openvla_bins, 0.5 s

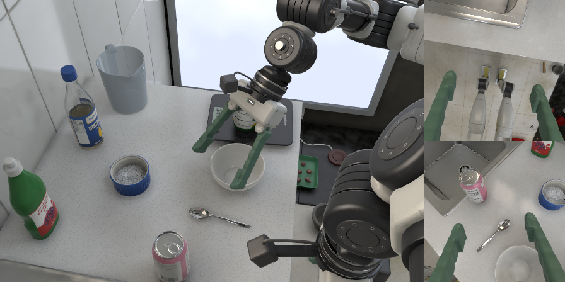R 15 44 828, -49 81 32, -62 -58 52, 100. L 145 220 572, 1 66 75, 18 -74 65, 124. Camera 821, -1 -66 -75

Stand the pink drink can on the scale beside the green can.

90 194 90 137 135 119 206 128 128 128 128 128 128 255
